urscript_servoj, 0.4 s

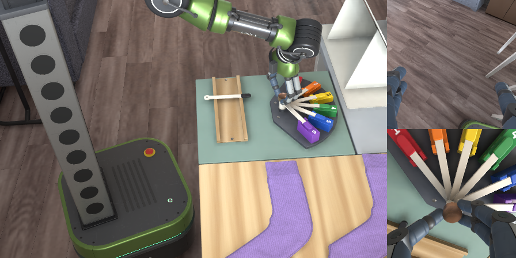R joints 25 15 57 29 -97 49, 475 -351 843, 1 -4 -100, 23 -97 4, 17, tips 0 -18 144, 12 17 145, -12 15 145. L joints 76 -20 108 54 -110 17, 311 420 991, 69 13 -71, 18 -98 0, 126, tips 0 75 145, 12 -74 147, -12 -74 147. Torso joints 819. Base. Camera -58 -1256 1780, 20 67 -71, 93 -35 -7
servoj([0.4360, 0.2699, 0.9902, 0.5041, -1.6915, 0.8529]) # right
rq_move(220) # right
set_thumb([0.000, -0.018, 0.144]) # right
set_index([0.012, 0.017, 0.145]) # right
set_middle([-0.012, 0.015, 0.145]) # right
servoj([1.3179, -0.3472, 1.8925, 0.9415, -1.9218, 0.3010]) # left
rq_move(0) # left
set_thumb([0.000, 0.075, 0.145]) # left
set_index([0.012, -0.074, 0.147]) # left
set_middle([-0.012, -0.074, 0.147]) # left
set_torso([0.819])
set_base([0.000, 0.000, 0.0000])

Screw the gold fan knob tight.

servoj([0.4604, 0.0866, 1.2375, 0.6830, -1.1783, 1.6717]) # right
rq_move(250) # right
set_thumb([0.000, 0.006, 0.132]) # right
set_index([0.012, -0.002, 0.138]) # right
set_middle([-0.012, -0.001, 0.138]) # right
servoj([1.3172, -0.3469, 1.8918, 0.9414, -1.9209, 0.3011]) # left
set_base([0.000, 0.000, -0.0001])
